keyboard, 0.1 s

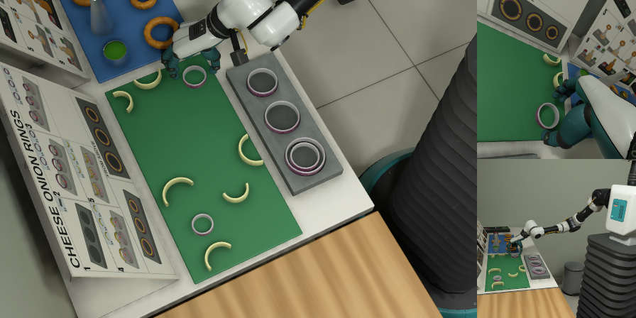R -83 1225 770, 0 100 0, -100 0 -7, 60, tips 15 9 124, 24 85 126, 7 84 125, -10 40 66, -21 39 60. Base. Camera 2065, 1 91 42, 100 -1 0

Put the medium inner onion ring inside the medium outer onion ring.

> f5 x3 thumb 0 3 0 index 0 -3 0 middle 0 -3 0
